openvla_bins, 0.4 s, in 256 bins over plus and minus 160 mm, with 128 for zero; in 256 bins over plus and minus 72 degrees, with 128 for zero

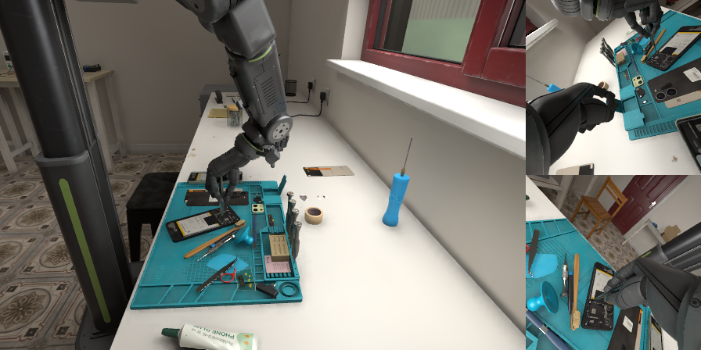R -90 49 663, -8 88 48, -98 1 -19, 0, tips 12 33 105, 20 44 105, 4 47 105, -9 36 47, -18 35 43. L 19 -51 849, -8 89 44, -38 -43 82, 0, tips 28 -65 79, 24 -89 104, 5 -33 54, -8 -32 49, -18 -31 46. Base. Camera 1180, 2 -89 -45

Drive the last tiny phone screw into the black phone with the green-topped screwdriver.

127 128 129 129 77 102 0 128 128 128 128 128 128 128 128 128 128 128 128 128 128 128 128 128 128 128 128 128 0 128 128 128 128 128 128 128 128 128 128 128 128 128 128 128 128 128 128
